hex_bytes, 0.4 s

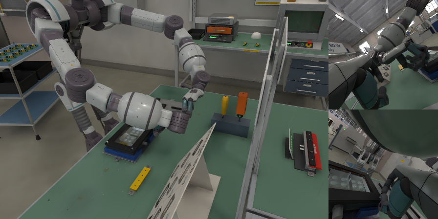R -85 685 993, -26 85 45, -43 -52 74, 0, tips 25 47 133, 28 66 136, 9 56 79. L 88 646 980, -19 83 -53, 28 57 78, 5, tips 24 -40 133, 27 -76 135, 9 -55 93. Base. Camera 1550, -2 51 86, 100 3 0

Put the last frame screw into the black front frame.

7FD7FD8128587F17F6FFF800800800800800800800800800800800800800800800F71800800800800800800800800800800800800
